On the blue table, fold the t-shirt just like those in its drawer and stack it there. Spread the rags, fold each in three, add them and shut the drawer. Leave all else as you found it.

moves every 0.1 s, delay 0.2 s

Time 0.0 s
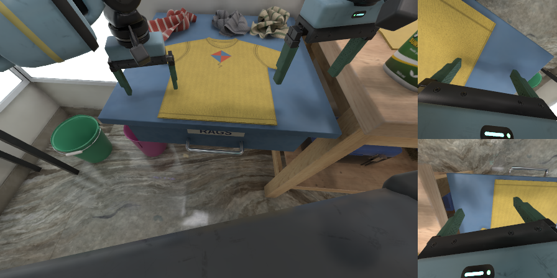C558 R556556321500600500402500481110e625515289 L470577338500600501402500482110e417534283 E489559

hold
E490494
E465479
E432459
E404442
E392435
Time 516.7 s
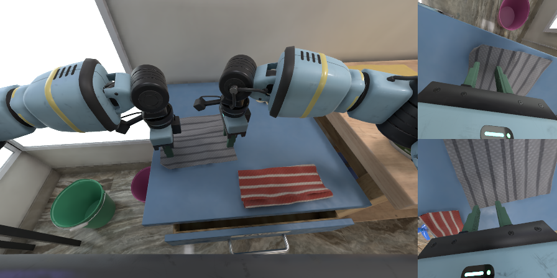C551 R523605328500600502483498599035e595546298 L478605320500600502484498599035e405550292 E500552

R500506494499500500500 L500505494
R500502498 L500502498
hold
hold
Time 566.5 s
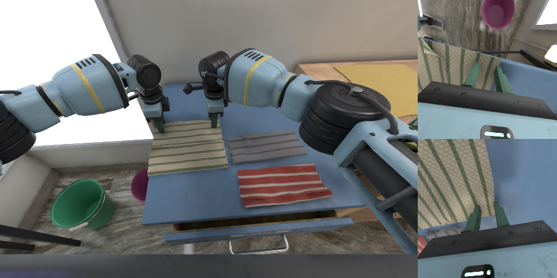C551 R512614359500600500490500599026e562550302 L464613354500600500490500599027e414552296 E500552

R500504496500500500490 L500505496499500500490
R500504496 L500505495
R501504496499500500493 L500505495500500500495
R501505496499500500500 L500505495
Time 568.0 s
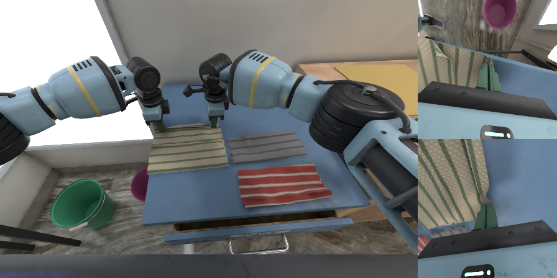C551 R512614355500600500490500599002e566550302 L464613351501600500490500599002e411552295 E500552

R501480494 L500479494
R501479490 L501479490
R502480486 L501481487
R502484484 L501484484
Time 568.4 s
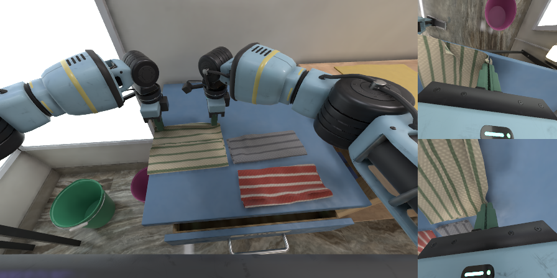C551 R512607353500600500490500599002e570546302 L464606348500600500490500599002e409549294 E500552

R502488482 L502487481
R502491479 L502491478
R503493478 L502493477e490494495
R503497477 L502497477
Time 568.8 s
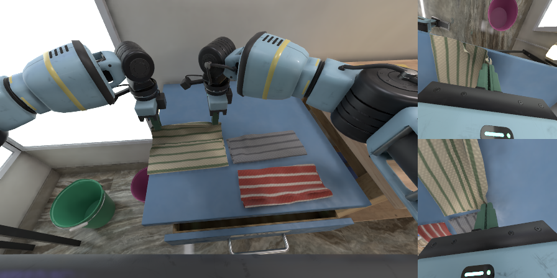C551 R513601347500600500490500599002e575543302 L465600342500600500490500599002e406547293 E500552

R502500477 L502500477
R502505478 L502505477
R502508478 L502508478
R503512480 L502512480
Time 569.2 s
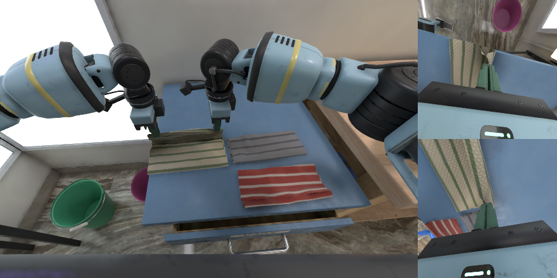C551 R514600336500600500490500599002e583543301 L466599331500600500490500599002e400547290 E500552

R502514482 L502515482
R502517485 L502518484
R501519488 L501518488
R501516493 L500516492
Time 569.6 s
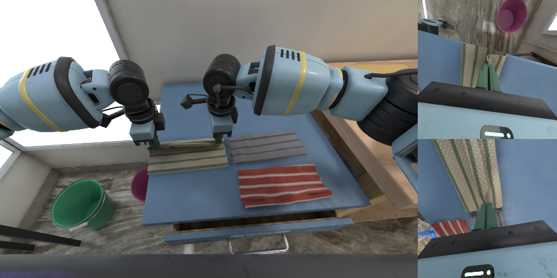C551 R515604329500600500490500599002e586545301 L467604323500600500490500599002e398549288 E500552

R501511496 L500512496
R501506498 L500507498
hold
hold
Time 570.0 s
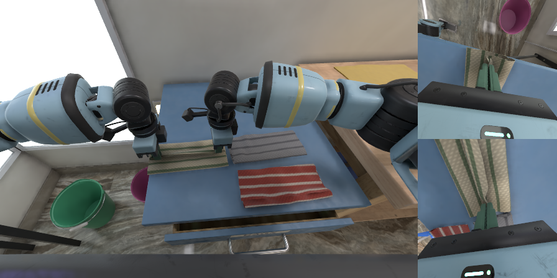C551 R515611325500600499490501599002e587548300 L467611319500600500490500599002e398553287 E500552

hold
hold
hold
R501500501
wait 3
R500500503500500499512 L499500502500500501512
R499500505500500499526 L499499505500500501526
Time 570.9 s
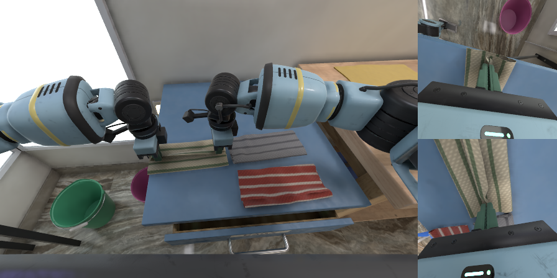C551 R515611325500600499490501599002e587548300 L467611319500600500490500599002e398553287 E500552

R499499507 L499499508
R499499508500500500523 L499499508500500500516
R499498508 L500498508
R498496507 L500495508e501493502
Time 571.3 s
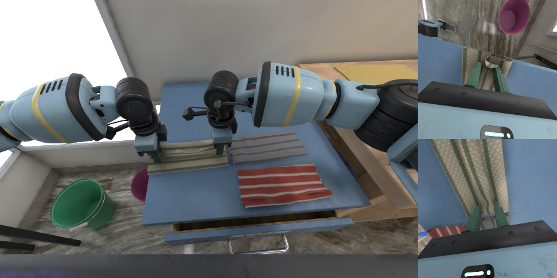C551 R515611327501600499490501599035e586548300 L467610322499600500490500599035e398553288 E500552

R499485507 L500485506
R499475505 L500476505
R500481502 L500481503
R500493500 L500493501
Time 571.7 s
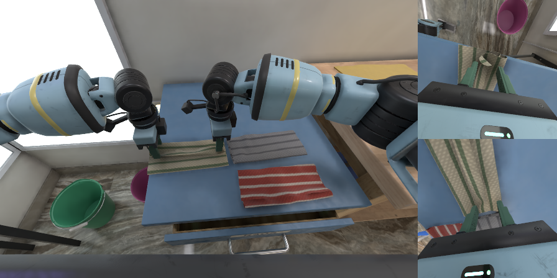C551 R515606330501600499490501599042e585547301 L467606325499600500490500599042e399550289 E500552

hold
hold
hold
R499501503500500500493 L500501502500500500493
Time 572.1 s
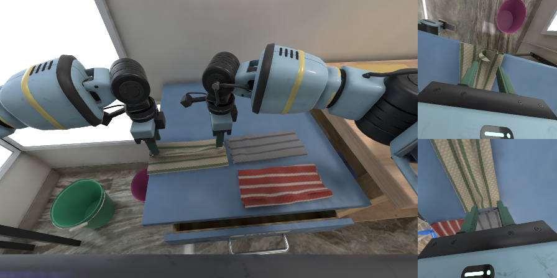C551 R515603331501600499490501599042e585544301 L467602325499600500490500599042e399548289 E500552

R497502505500500500481 L501502505500500500481
R495504507 L502504508
R495505508500500500488 L503505510500500500487
R495506507 L502506509
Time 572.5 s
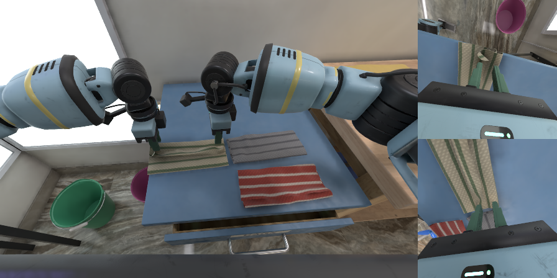C551 R514603332501600499490501599023e584544301 L467603327499600500490500599023e400548289 E500552

R496506506500500500489 L502506507500500500489
R497507505 L501507505
R498507504 L501508504
R499508502 L500509503
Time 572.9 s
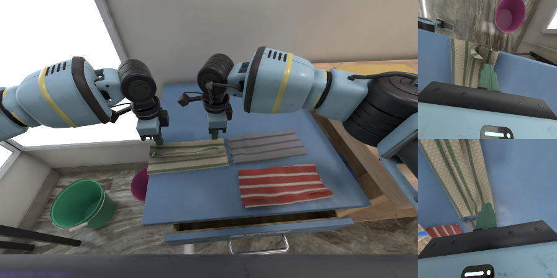C551 R512606335501600499490501599000e580546301 L468606330499600499490501599000e402549291 E500552

R500509501 L500510502
R500511501 L500511501
R500512501 L500511500
R500510501 L500509500
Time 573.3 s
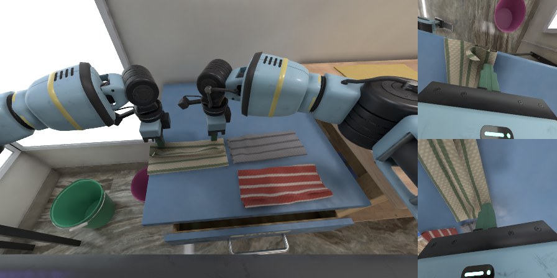C551 R512610336501600499490501599000e579548301 L468610331499600499490501599000e403551291 E500552

R500507501 L499509500
L499509500
hold
hold
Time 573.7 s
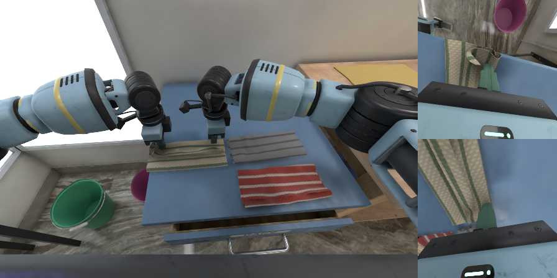C551 R512613336501600499490501599000e579550301 L468613332499600500490500599000e403553291 E500552

hold
hold
R500502500
hold
L499502500
R500503501
hold
R500503500 L499503500
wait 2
B496499500
B484498500
B469496500
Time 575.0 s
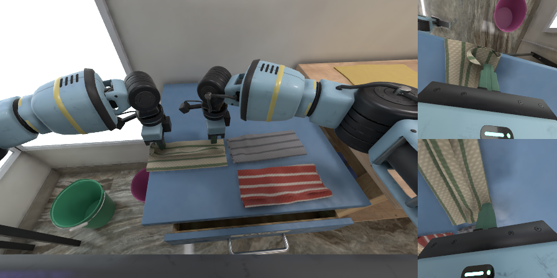C551 R512613336501600499490501599000e579550301 L468613332499600500490500599000e403553291 E500552

R501503495500500500500 L500503495 B455494499
B448493499
R501503498 B448493500
B455494500
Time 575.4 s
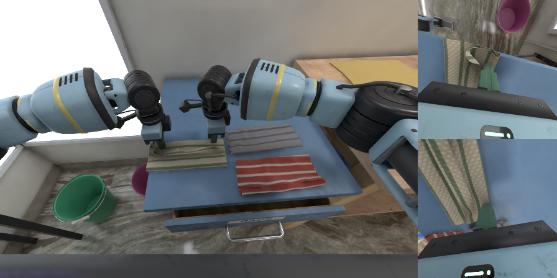C551 R512613336501600499490501599000e579550301 L468612332500600500490500599000e403553290 E500552

B468496500
B485498500
hold
hold
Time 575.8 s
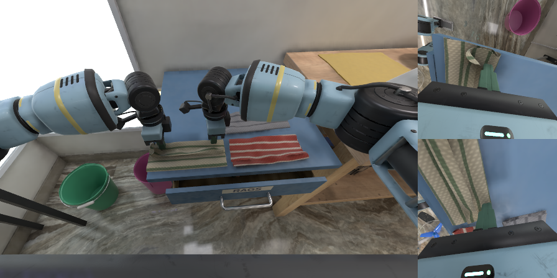C551 R511613337500600500490500599000e579550302 L468613332499600500490500599000e403554292 E500552

hold
hold
hold
hold
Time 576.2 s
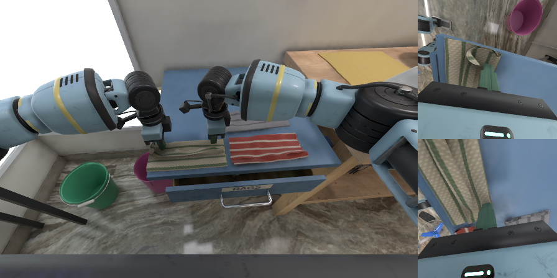C551 R511613336501600499490501599000e579550301 L468612332499600500490500599000e403553291 E500552

R500501500 L500501500500500500500
R501502496 L501501497
R502502492 L501502493
R502502488500500500500 L502502488
R503503487 L502502486
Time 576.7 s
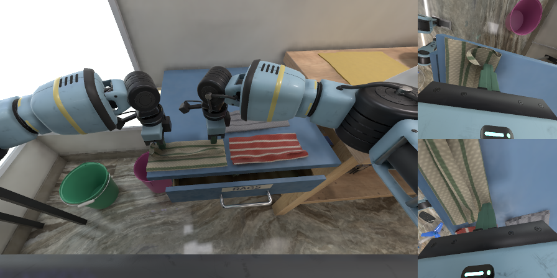C551 R512613336501600499490501599000e580550301 L468612331500600500490500599000e403553291 E500552

R503503486 L502503485
R503503485 L502503485
R503503484500500500500 L502503485
R503503484 L502503484
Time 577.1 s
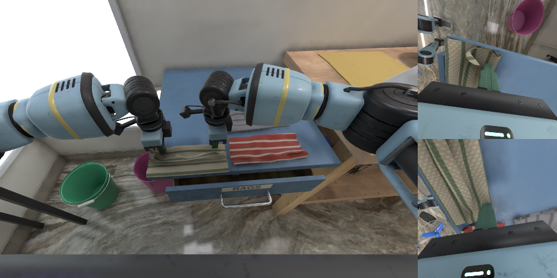C551 R512613331500600500490500599000e583550301 L469613326500600501490499599000e402554290 E500552

R503503485 L502503484
R502503485 L502503484
R502503485 L502503485
R503503485 L501503485
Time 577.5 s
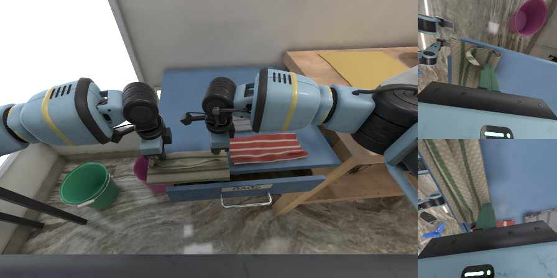C551 R514613324500600501490499599000e586550300 L470613320500600501490499599000e400554289 E500552

R503503485 L501503484499501500500
R502503484 L502503484
R502503484 L502503485
R502503486 L501503486
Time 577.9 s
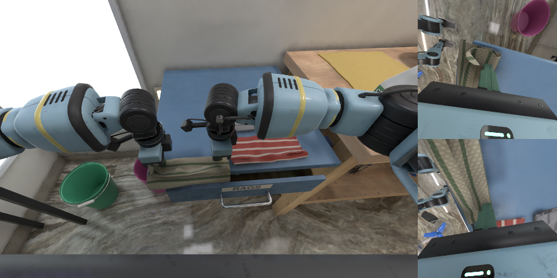C551 R514613318500600501490499599000e589550300 L471613314500600501490499600000e399555288 E500552

R502503489 L500503488
R501503492499501500500 L500503492
R501503496
hold
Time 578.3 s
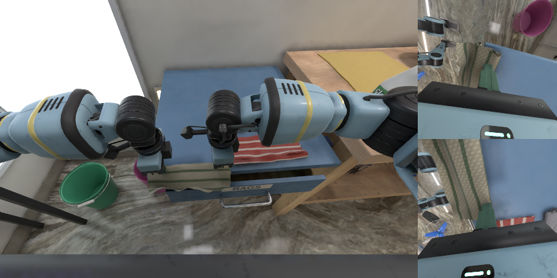C551 R515613313500600501490499599000e590551299 L472613309500600501490499600000e398556287 E500552

hold
hold
hold
hold
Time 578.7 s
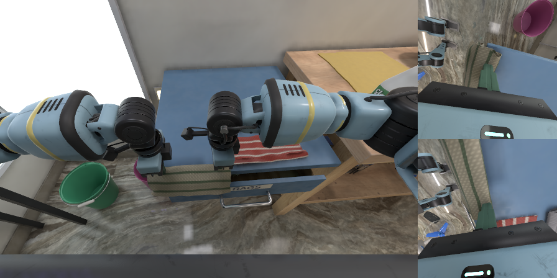C551 R515613312500600500491500600000e591551299 L472613308500600501490499600000e398556287 E500552

R500502500
R500502503 L499503502
R500503507 L499503506499500500500
R500502511 L499503510
R500502513 L499503513
R499503515 L498503514
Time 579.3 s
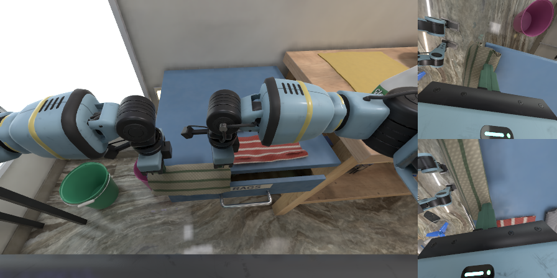C551 R515613314500600500491500600000e590551299 L472613310500600500491500600000e398556287 E500552

R499503515 L498503514
R499502514 L499503514
R500502514 L499502515
R500503515 L499503515
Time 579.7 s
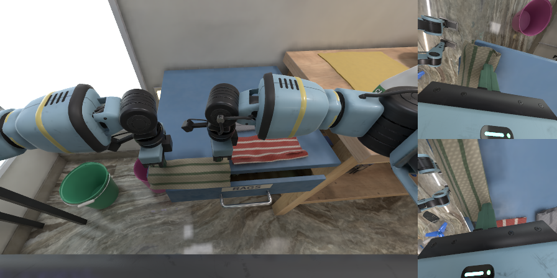C551 R515613319500600499491501600000e589551300 L472613315500600500491500600000e399556288 E500552

R499503514 L498503513
R499502511500500499500 L498502510
R500502507 L499502507499500500500
R500503504
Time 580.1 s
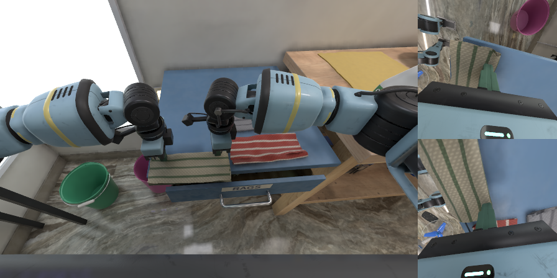C551 R514613324500600499491501600000e587551300 L471613320500600500491500600000e401556289 E500552

hold
hold
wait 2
R500499501 L500499501
R500494501501499500510 L500495501501500500510
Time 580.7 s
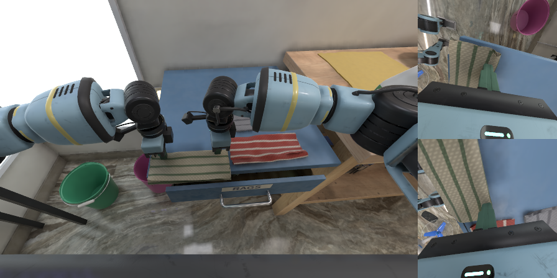C551 R514613326501600499491501600000e586551300 L471613321500600499491501600000e401556289 E500552

R500488501501500501507 L500489501502500501507
R501483500501500501516 L500483500503501501515
R506481502500501500500 L503481500504501500500
R512480505500502500517 L505481501506502500517
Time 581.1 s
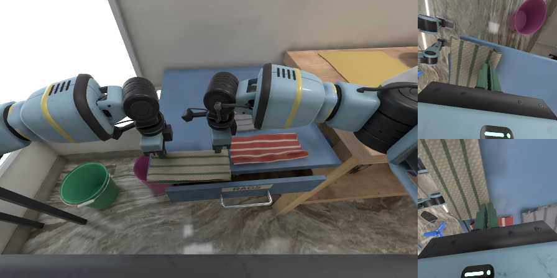C551 R515609325500600500490500600012e587548300 L471608321499600501491499600008e401553289 E500552

R519480509500502500500 L508481502507502501500
R525479511500502500506 L510481502506502501505
R523482510500502500500 L510484502505502500500
R517488507 L507489501504501500500
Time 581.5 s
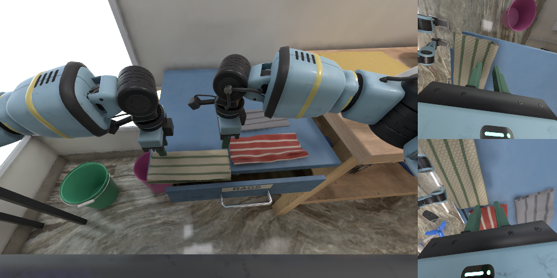C551 R521601328500600501493499600035e591545299 L474601322499600510493490599030e402551290 E500552

R509494504 L503495500
L501498500
hold
hold
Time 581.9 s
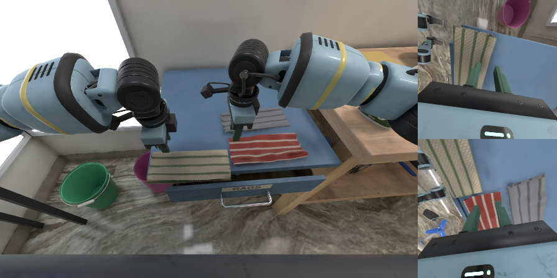C551 R527597331500600501494499600035e597542298 L476597322499599514495486599030e403548291 E500552

hold
hold
hold
R499501500
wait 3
B498498501
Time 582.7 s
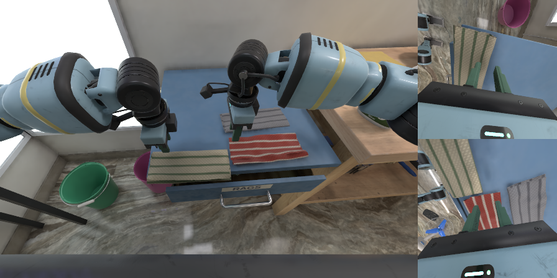C551 R527597331500600501494499600035e596542298 L476597322499599514495486599030e403548291 E500552

B490493504
B478485508
B467477511
B459471513
B454467515
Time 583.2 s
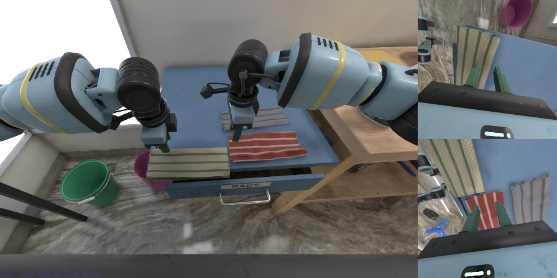C551 R527597331500600500494500600035e598542295 L476597322499599514495486599030e405548288 E500552

B454467516
B458470515
B464475513
B473481509
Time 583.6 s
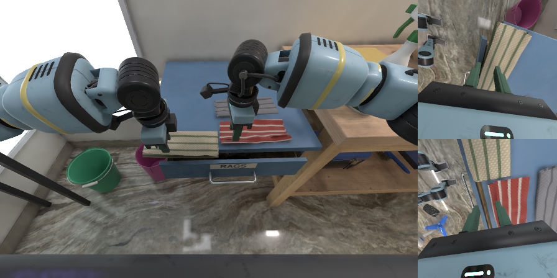C551 R527597331500600501494499600035e596542298 L476597322499599514495486599030e403548292 E500552

B484489505
hold
hold
hold
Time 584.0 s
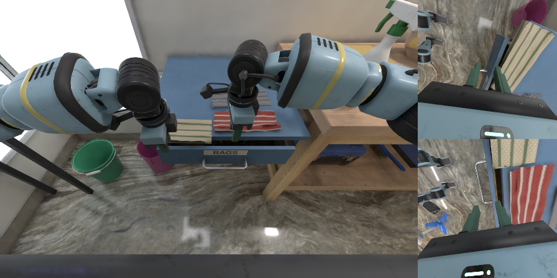C551 R526597331500600501494499600035e596543299 L476597322499599514495486599030e403548292 E500552

hold
hold
hold
hold
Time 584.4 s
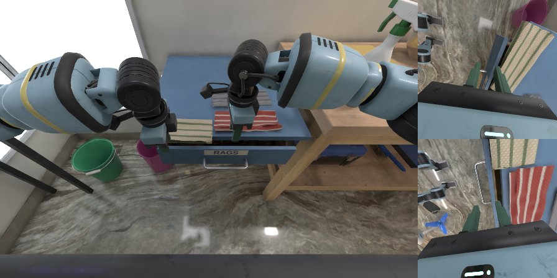C551 R527597331500600500494500600035e596542298 L476597322499599514495486599030e403548291 E500552

R509499503 L507501498
R520498505500501500500 L515503496501501500500
R531497508500502500500 L524506494502502500500
R536497510500502500500 L528508493503502500500
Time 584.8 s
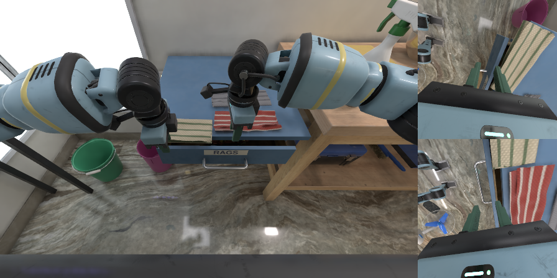C551 R528597331500600500494500600035e598542297 L477597322499599514494486599030e404548292 E500552

R537497511500502500500 L530511494503502500500
R535498510500502500500 L529513495502502500500
R533499509499502500500 L529514497502502500500
R531499509499502500500 L528515499503502500500
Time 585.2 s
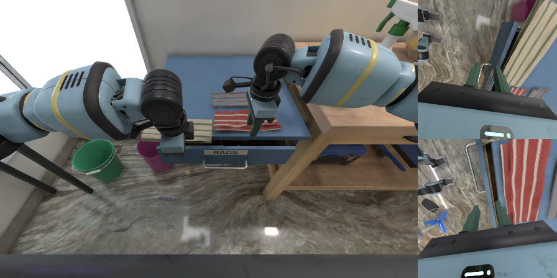C551 R544595336500600501497499600035e609542292 L490601319500598518498482598030e416552297 E500552

R528499508 L527517501
R526500508 L526518502502501500500e525507505
R524500508 L526521503e525508504
R523500508 L525524504502500499500e524512502
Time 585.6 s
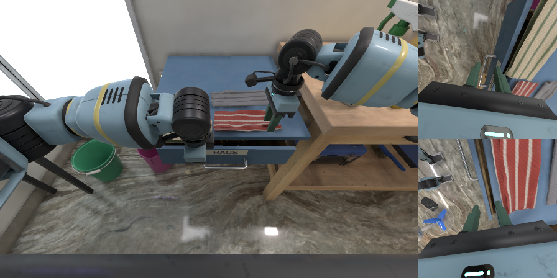C551 R557595339500600500499500600035e616542289 L502608319500598521500479598030e427555299 E500552

R522500507 L525527504e524514501
R519500506 L524527504502500500500
R514500505 L519523504
R509499504 L513516503
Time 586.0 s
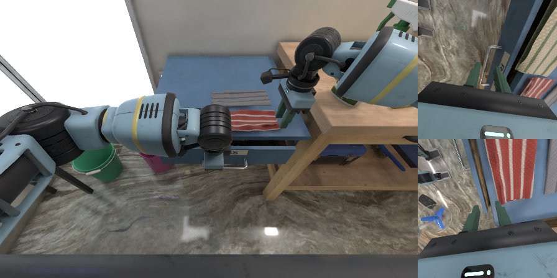C551 R565595342500600500499500600035e619542287 L511617320500597523500477597030e435559300 E500552

R504500502 L505508502
hold
R500500500 L500500500
hold
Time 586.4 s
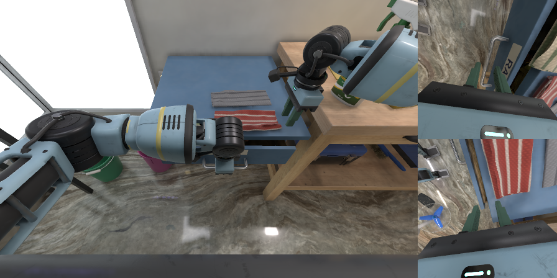C551 R570595344500600500499500600035e620542285 L517624322500597524500476597030e441563299 E500552

hold
L500504501
L500509502
L500514503
L500517504
